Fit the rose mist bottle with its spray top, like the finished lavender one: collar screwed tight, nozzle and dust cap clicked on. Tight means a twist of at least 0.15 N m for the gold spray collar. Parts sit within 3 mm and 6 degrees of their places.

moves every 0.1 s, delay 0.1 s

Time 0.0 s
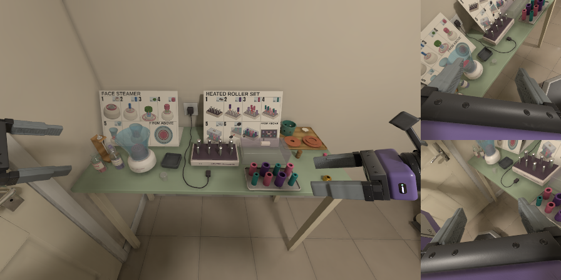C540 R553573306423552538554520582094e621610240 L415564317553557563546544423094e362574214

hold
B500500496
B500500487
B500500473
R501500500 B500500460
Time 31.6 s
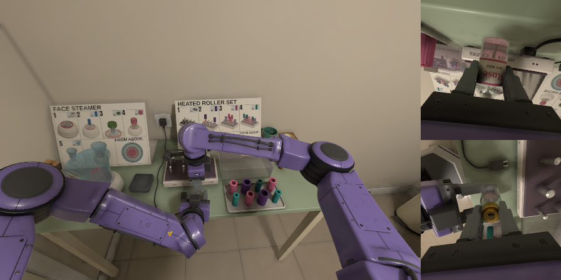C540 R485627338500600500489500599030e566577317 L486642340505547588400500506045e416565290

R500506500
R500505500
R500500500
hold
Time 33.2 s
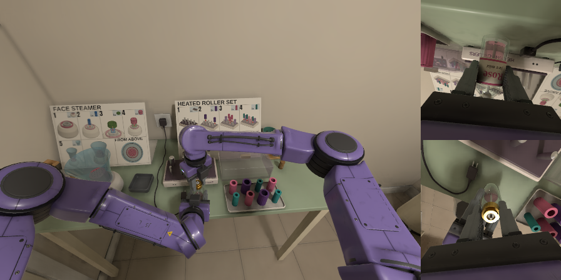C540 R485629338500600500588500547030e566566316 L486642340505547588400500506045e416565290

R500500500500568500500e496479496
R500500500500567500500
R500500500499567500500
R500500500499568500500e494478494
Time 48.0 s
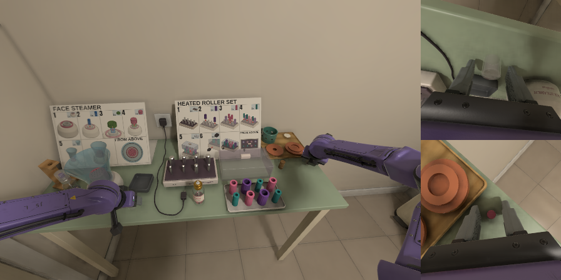C540 R621653390530585544583500445040e609565292 L420651335495590544401500489056e373561256

R500500500500500500460 L500499500500500500460
L500500500500500500460
L500500500500500500460
L500500500500500500490
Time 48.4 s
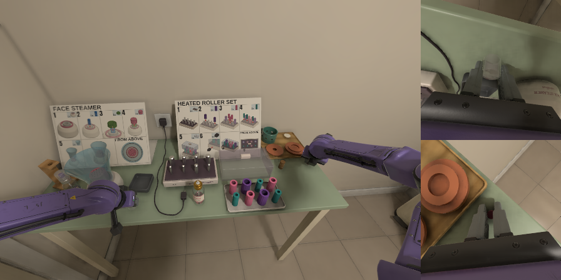C540 R621653390530585544583500445014e609565292 L420651335495590544401500489030e373561256

L500500500500500500490
L500500500500500500490
hold
hold
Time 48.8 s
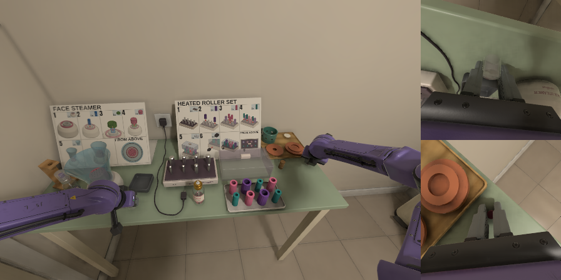C540 R621653390530585544583500445014e609565292 L420651335495590544401500489030e373561256

hold
hold
R498491497 L501490497
R493481493 L503479494500501500500
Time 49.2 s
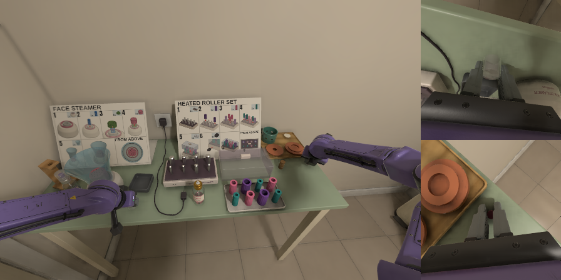C540 R621652389530585544583500445014e609565292 L420650335495590544401500489030e373561256

R479471487500496500500e515491479 L515465491500506500500e497489488
R462466481500491500500e518492473 L530456490500512500500e500485491
R446466477500487500500e518495472 L546450490500519500500e505481497
R436468475500484500500 L556448491499523500500e510478503
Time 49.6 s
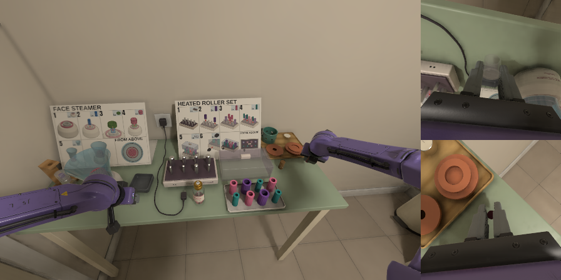C540 R610642384526584547587500451014e615562284 L428637332500590544400500500030e373556253

R431470474500482500500 L561448492499525500500
R429470474499481500500 L561449492499525500500
R428470473499481500500 L556454493500523499500
R428470473499482500500e500490495 L547461493500520499500
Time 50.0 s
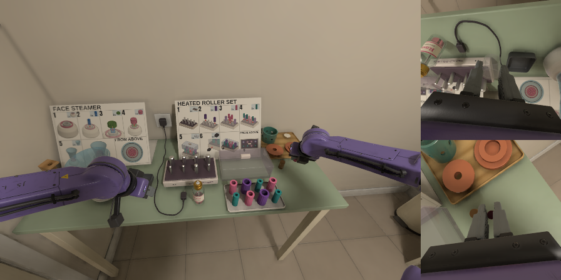C540 R587631376516584551596499471014e618560278 L448620329512590542404499528030e378548255

R427472472499482501500 L532474496500514499500
R427474472500482501500 L517485498
R426476472500481500500 L507494499
R426478471500481500500e484475510
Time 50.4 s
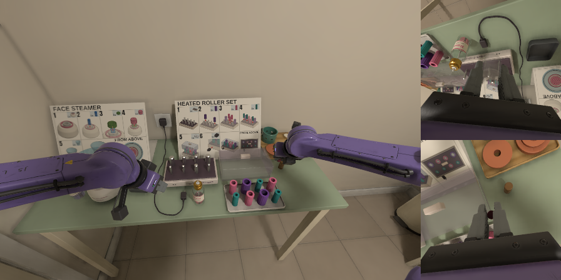C540 R562622366505584554600500491014e615555278 L456613327517590540408500539030e381545257

R425480471499481500500e480474513 Le499503501
R425482470499481501500 L500500500
R424484470499481501500
R423486469499481501500
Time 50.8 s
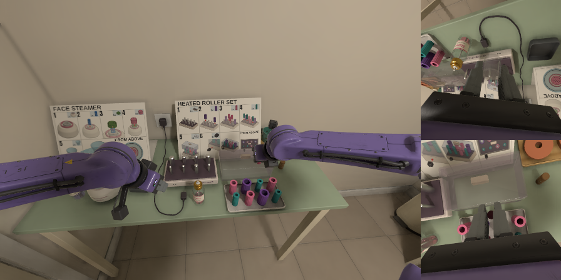C540 R537615357493584553599499513014e608545283 L457613327517590540408500540030e381546257

R423488469499481500500e463474520
R423490469500481501500
R423491469500481501500
R423491469500481501500 L500500500500501500500
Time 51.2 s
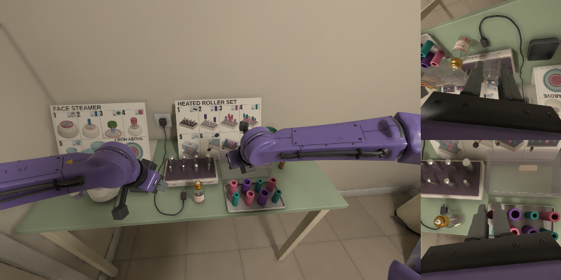C540 R512612347483585550594499534014e594536289 L457613327517590540408500539030e381546257

R426494469499481501500e455486519
R433499472499481501500e459494519
R452512479499483501500e473504518
R473521489500486501500e486511516
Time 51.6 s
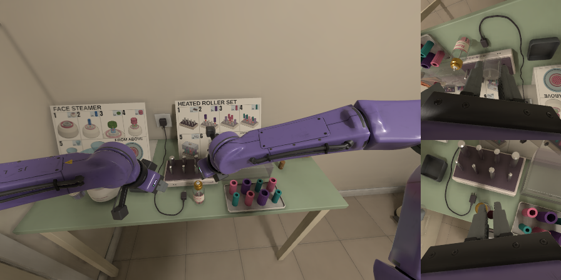C540 R489611338473585545585499553014e580533296 L457613328518590540408500540030e381546257

R490520495500491501500
hold
hold
R499501499
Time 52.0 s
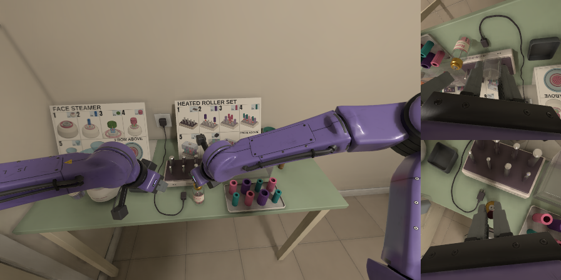C540 R486616337468585543580500559014e579535298 L456613327518590540408500540030e380546257

hold
hold
hold
hold
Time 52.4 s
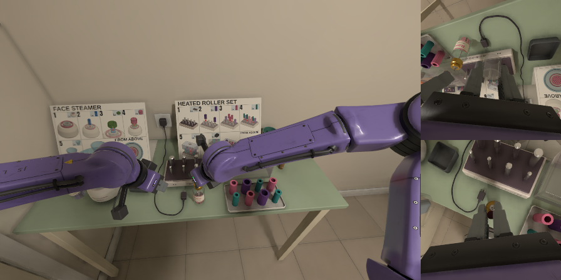C540 R486616337468585543580500559014e579535298 L457613327518590540408500540030e380546257

R499501501
R498502503
R497503505499500500500
R497503505
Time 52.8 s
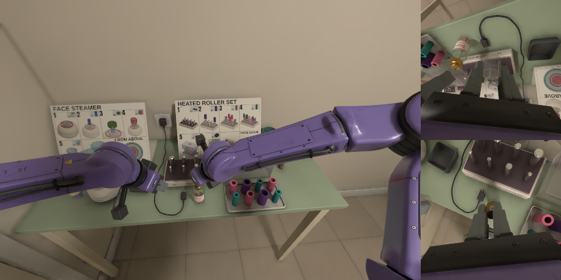C540 R486617337469585543580500560014e578536299 L457613327518590540408500540030e381546257

R497503505
R497503505
R497504504
R498505504500500499500
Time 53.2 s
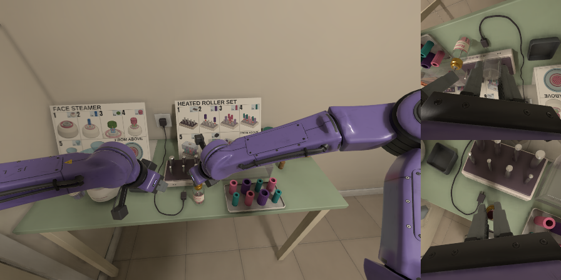C540 R485618339468585542580500559014e577536300 L457613327518590540408500540030e380546257

R499506503
R500506501
R500507500
R500508499
